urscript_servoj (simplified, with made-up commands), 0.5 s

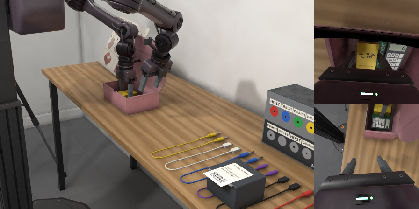R joints 82 86 -105 112 -60 14 20, 353 -317 961, -4 42 -91, 100 8 0, 65. L joints 69 1 -107 67 -66 -13 150, 434 -41 832, 0 0 -100, -12 -99 0, 68. Torso joints 844. Base. Camera -505 -1442 1446, 58 73 -37, 78 -62 1
right: servoj([1.4245, 1.4999, -1.8387, 1.9503, -1.0423, 0.2526, 0.3427])
right: rq_move(104)
left: servoj([1.2004, 0.0111, -1.8606, 1.1663, -1.1590, -0.2314, 2.6127])
left: rq_move(97)
set_torso([0.844])
set_base([0.000, 0.000, 0.0000])

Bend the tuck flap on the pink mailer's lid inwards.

right: servoj([1.4257, 1.5016, -1.8376, 1.9526, -1.0442, 0.2526, 0.3435])
left: servoj([1.3068, 0.0716, -1.7939, 1.3614, -1.2803, -0.2116, 2.7213])
left: rq_move(189)
set_base([0.000, 0.000, -0.0002])
